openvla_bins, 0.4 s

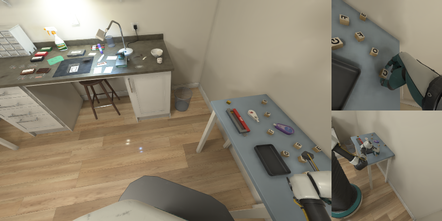R 618 347 558, 1 64 77, 100 3 -3, 22, tips 15 21 124, 15 72 125, 7 43 74, -10 40 66, -21 39 59. Base. Head 18 50. Camera 1519, -1 -64 -77

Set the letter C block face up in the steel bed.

128 128 128 128 128 128 42 128 131 128 128 124 128 128 128 128 128 128 128 128 128 128 128 128 128 128 128
